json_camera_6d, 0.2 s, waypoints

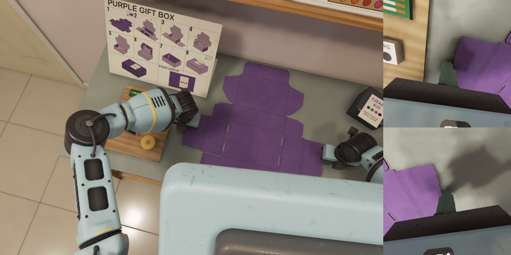R 504 127 973, 4 33 94, 97 22 -12, 0. L -32 -4 1014, -5 31 95, 97 25 -3, 0. Base. Camera 977, 0 -32 -95
{"right": {"position": [0.504, 0.127, 0.973], "rotation": [0.246, -0.918, 0.311, 0.969, 0.219, -0.118], "gripper": 0.000}, "left": {"position": [-0.032, -0.004, 1.014], "rotation": [0.246, -0.917, 0.314, 0.968, 0.248, -0.035], "gripper": 0.000}, "base": [0.000, 0.000, 0.000]}

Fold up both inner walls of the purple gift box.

{"right": {"position": [0.496, 0.125, 0.973], "rotation": [0.245, -0.917, 0.314, 0.969, 0.245, -0.041], "gripper": 0.000}, "left": {"position": [-0.025, -0.003, 1.014], "rotation": [0.247, -0.915, 0.320, 0.969, 0.222, -0.113], "gripper": 0.000}, "base": [0.000, 0.000, 0.000]}
